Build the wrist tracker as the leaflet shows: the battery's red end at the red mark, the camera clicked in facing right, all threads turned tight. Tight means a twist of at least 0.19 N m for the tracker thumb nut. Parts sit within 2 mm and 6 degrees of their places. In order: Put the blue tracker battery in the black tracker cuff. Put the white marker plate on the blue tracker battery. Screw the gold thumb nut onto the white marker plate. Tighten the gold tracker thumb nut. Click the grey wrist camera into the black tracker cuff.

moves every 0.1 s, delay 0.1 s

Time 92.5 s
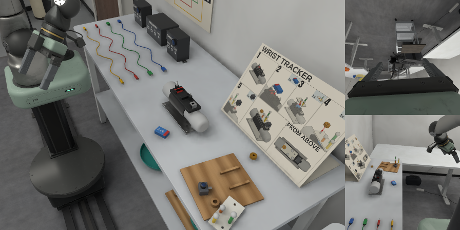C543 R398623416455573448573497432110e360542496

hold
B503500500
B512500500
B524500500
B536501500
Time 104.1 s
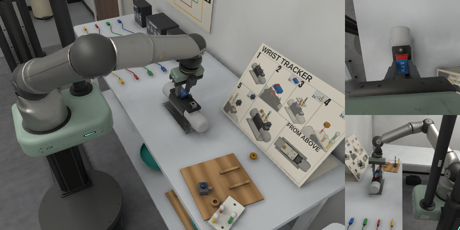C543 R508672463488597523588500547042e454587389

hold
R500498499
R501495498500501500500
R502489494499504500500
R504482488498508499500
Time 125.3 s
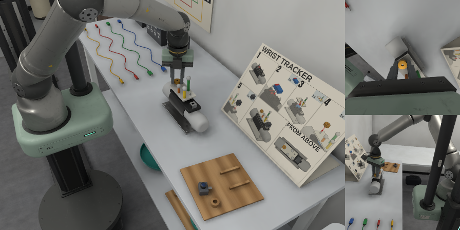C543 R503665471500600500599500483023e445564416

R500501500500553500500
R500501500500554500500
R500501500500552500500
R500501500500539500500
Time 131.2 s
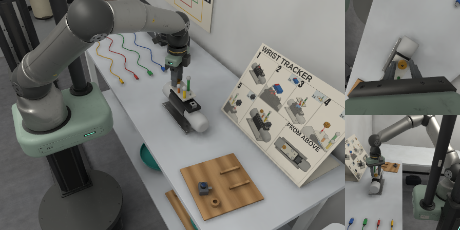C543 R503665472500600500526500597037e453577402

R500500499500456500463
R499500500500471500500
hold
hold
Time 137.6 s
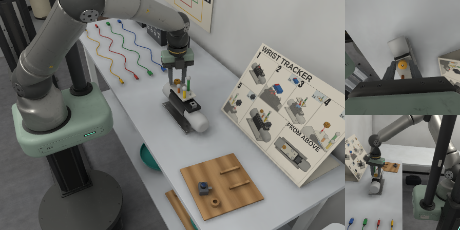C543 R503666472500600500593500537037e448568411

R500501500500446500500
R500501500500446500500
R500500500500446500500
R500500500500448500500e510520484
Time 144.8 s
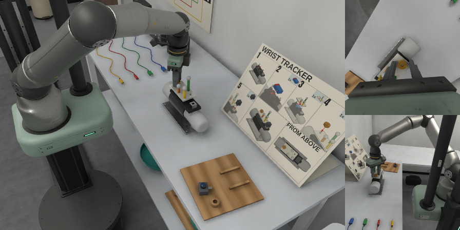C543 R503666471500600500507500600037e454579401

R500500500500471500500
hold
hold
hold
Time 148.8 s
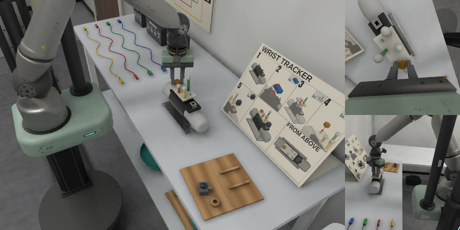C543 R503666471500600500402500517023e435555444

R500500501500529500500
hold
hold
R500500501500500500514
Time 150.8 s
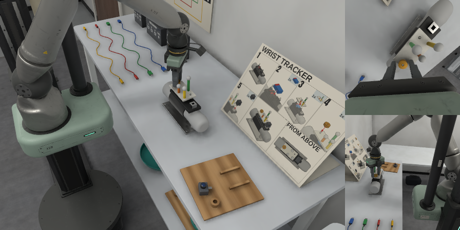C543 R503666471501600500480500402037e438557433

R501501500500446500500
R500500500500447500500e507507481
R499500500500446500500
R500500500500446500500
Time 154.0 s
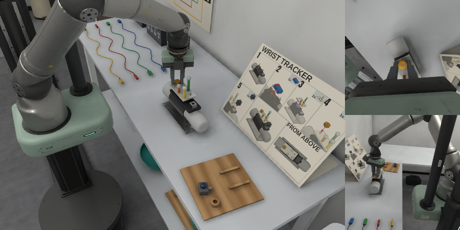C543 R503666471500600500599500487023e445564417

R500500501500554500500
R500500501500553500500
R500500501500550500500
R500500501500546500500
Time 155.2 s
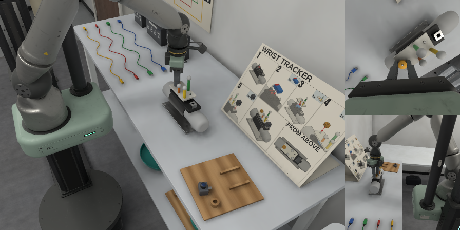C543 R503666471500600500482500402023e439557432

R500500501500523500500
R500500501500523500500
R500500501500522500500
R500500501500522500500
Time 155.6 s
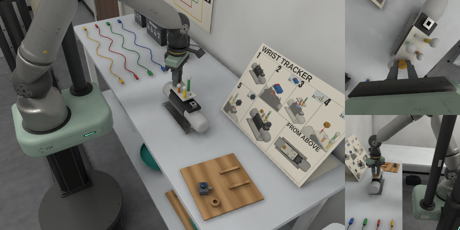C543 R503666471500600500450500414023e438556435

R500500501500518500500
R500500501500512500500
R500500500500495500500
hold
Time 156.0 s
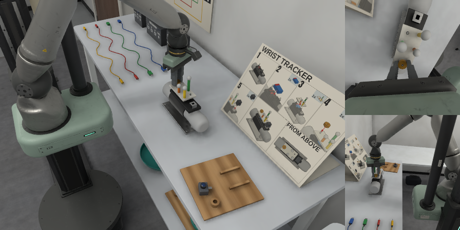C543 R503666471500600500439500421023e437556436

hold
hold
hold
R500500500500503500500
R500500500500508500500
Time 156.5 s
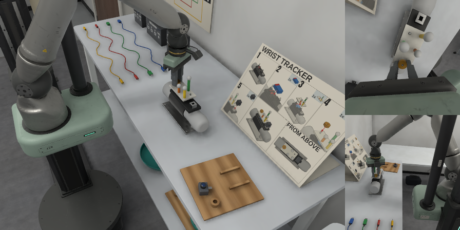C543 R503666471500600500441500419023e438556436

R500500500500510500500
R500500500500510500500
R500500500500507500500
hold
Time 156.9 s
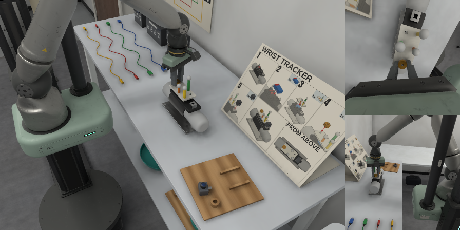C543 R503666471500600500431500427023e437556437

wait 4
R500500499
hold
hold
R500501499500511500500
R500501499500521500500
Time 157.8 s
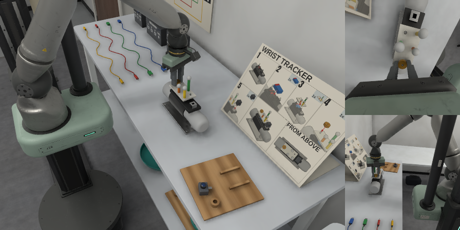C543 R503666471500600500427500432023e437556437

R500501499500525500500
R500500500500494500500
hold
hold
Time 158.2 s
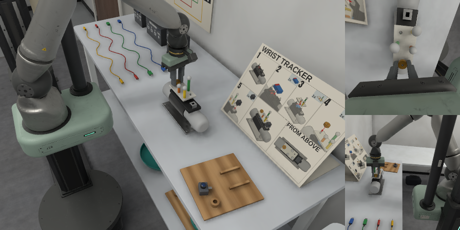C543 R503666471500600500424500435023e437555438

hold
hold
R500500500500503500500
R500500500500508500500
R500500500500510500500
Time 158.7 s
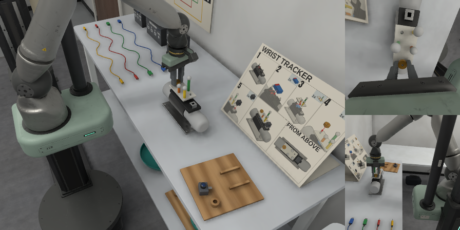C543 R503666471500600500422500438023e437555438

R500500500500510500500
R500500500500508500500
hold
hold
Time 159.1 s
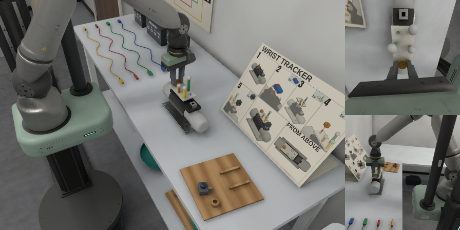C543 R503666471500600500417500445023e437555438

R500500500500501500513
hold
hold
hold
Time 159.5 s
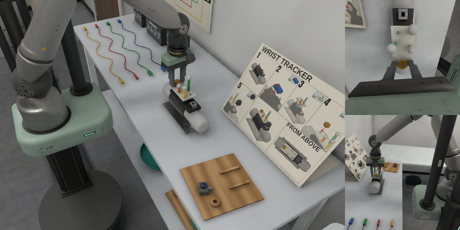C543 R503666471500600500416500446036e437555438

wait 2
R500497500
R500492499
R500484497500499499500
R501475493500498497500
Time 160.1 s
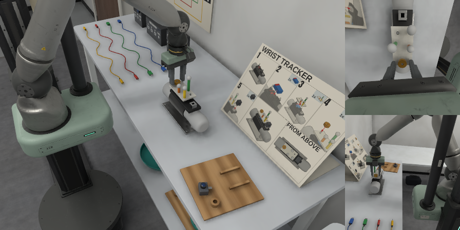C543 R503663471501600500416501445036e434554438

R501468485499495495500
R502465475499493493500
R502469463498491492500
R502475454497489491500
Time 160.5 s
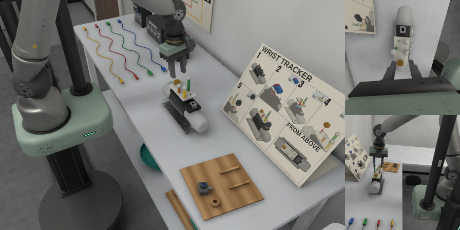C543 R504649460511599499423508437036e422548435

R502483448497487489500
R503490445497486489506
R503496443495486489500
R504501444495485489500
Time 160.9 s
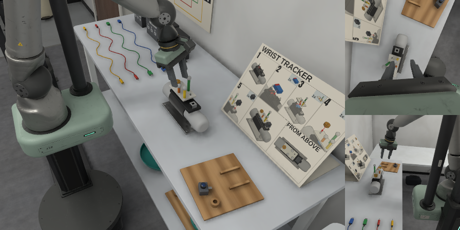C543 R505643439525597498437515424042e411545432

R503505444494484490500
R504508443494485490510
R504512445494485491500
R503516446493485491500
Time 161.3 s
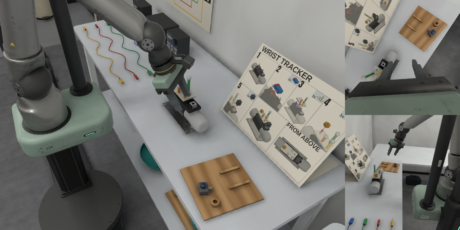C543 R507647412542591498462516409052e407544426

R504520448493485492500
R505522449493486493500
R506527451494487494500
R506532454494487495500
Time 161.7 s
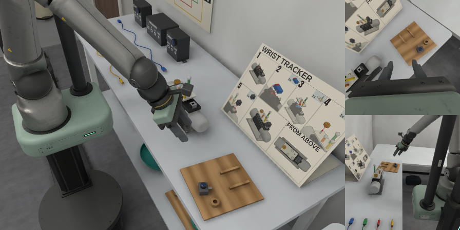C543 R508655392551586499481511402052e411547416

R507537460494488496500
R508540467495489496500
R508540476496492497500
R507537483497494498500
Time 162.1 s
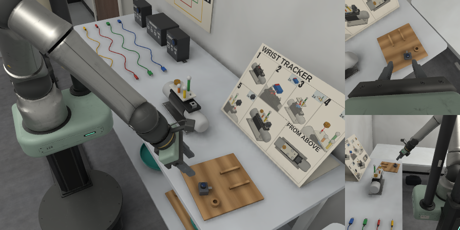C543 R512674374556583502499503400052e417561386

R506527491497495499500
R503518496
R501508499499499499500
hold
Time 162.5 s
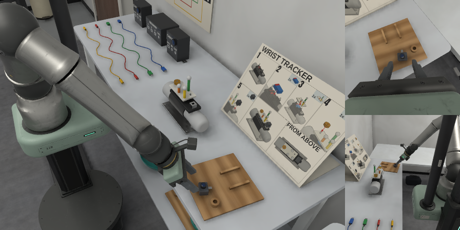C543 R514683372557582503504501400052e420567379

hold
hold
R502503500
R505507501
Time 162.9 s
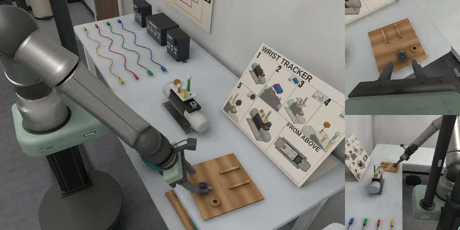C543 R514683371557582503505500400052e420568378

R510513501
R513517501
R513518501
R512517501500501500500
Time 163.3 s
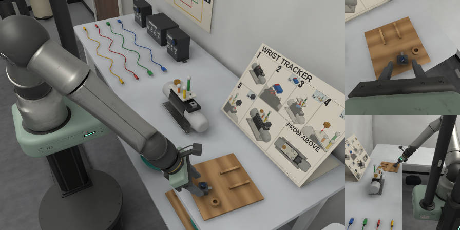C543 R519690372557582503505500400052e426573376

R509512501
R504507500
hold
hold
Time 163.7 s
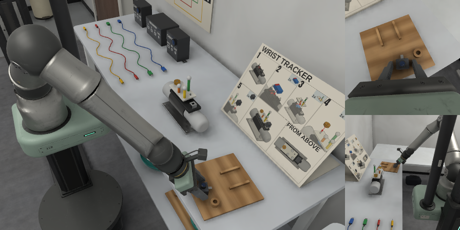C543 R521693372557582503504500400052e429576376

R500500500500500500460
R500500500500500500460
R501500500500500500460
R500500500500500500490
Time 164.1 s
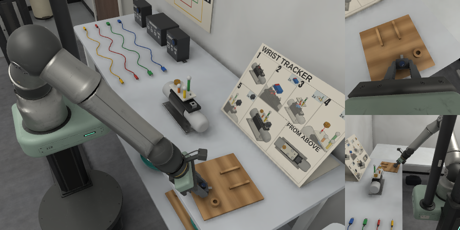C543 R521693372557582502504500400033e429576376

R500500500500500500490
R500500500500500500490
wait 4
R500496500
R500491501
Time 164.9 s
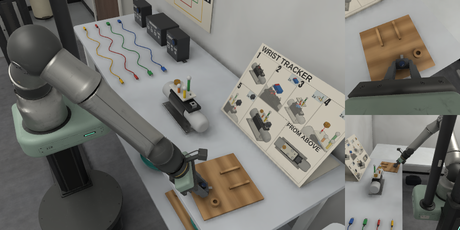C543 R521693372557582503504500400033e430576376

R500483506501502501500
R500476512503505502500
R499469522506510504500
R499466532509514507500
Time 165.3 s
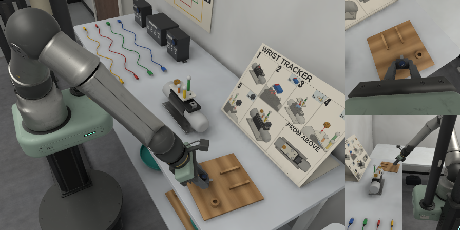C543 R521683377555584502495506400033e429567386

R500468542512516511500
R499472548516519514500
R498475551520520519500
R497479552522520523500
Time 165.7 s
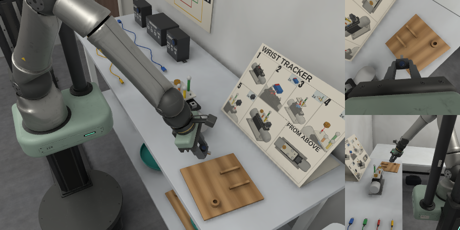C543 R521670398538592510465524409033e433557411

R496483550522519526500
R495485548523517528500
R495487547523515530500
R496489546523513531500
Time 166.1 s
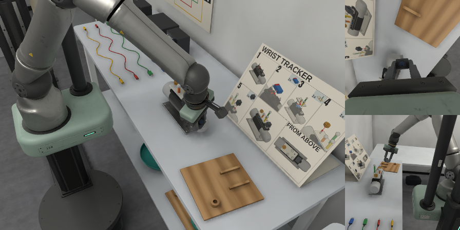C543 R519663419505593536432530433033e441561417

R496491547523511532500
R496494546522509532500
R496499541519507530500
R497504535516505526500
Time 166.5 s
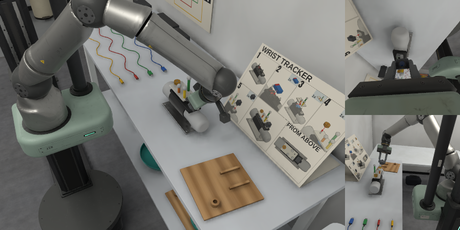C543 R517660436476576561415514449033e452570416

R498506525511503518500
R499507515507502511500
R499504507504501505500
hold
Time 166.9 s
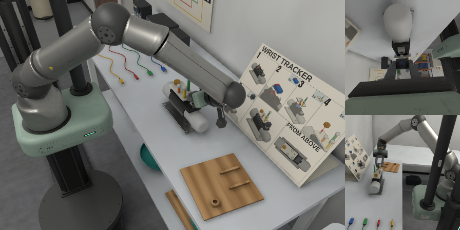C543 R516662446462558572411499454033e462581414

hold
hold
R500501499
R500502499
R500504499
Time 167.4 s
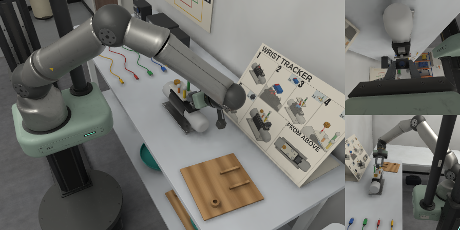C543 R516662446462558573411500454033e462581414

R500505500
R499505500
R499505500
R500505500
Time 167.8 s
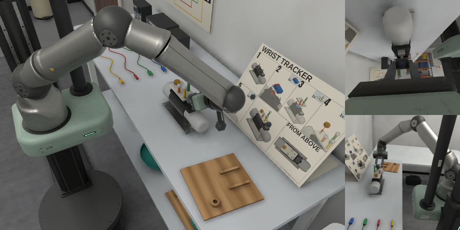C543 R516664446463558573411500454033e462582414

R500504500
R500503500
R500503500
hold
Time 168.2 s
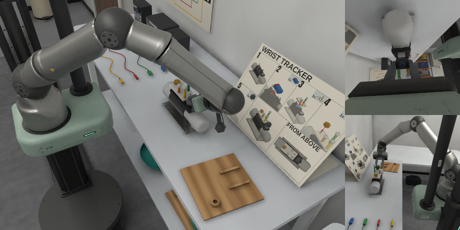C543 R516666446463558573411500454033e463583414

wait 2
R500502500
R500503500
R500504500
R500505500499500500500
R500506500
R500508500
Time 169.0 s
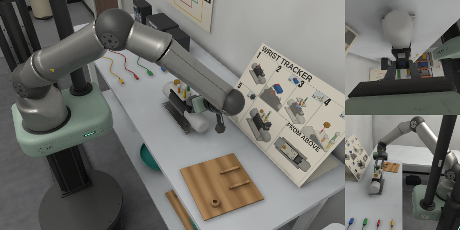C543 R516666446462557573411500454033e463584413

R500509500499500500500
R501500500500500500500
R500500499
hold
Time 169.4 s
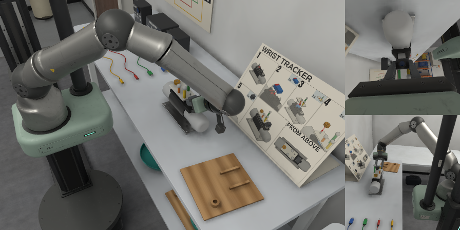C543 R516667446462557573411499454033e463584413

R500500499500500500500
hold
hold
R500499499499500500500
R500498499
hold
hold
hold
R500500500500500500500
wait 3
R500500500500500500513
hold
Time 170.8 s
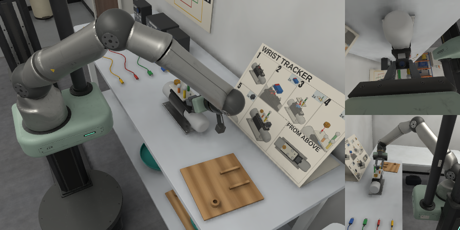C543 R516667446462557573411499454033e463584413

hold
hold
R500498499
R501495498
R502490496499500499500
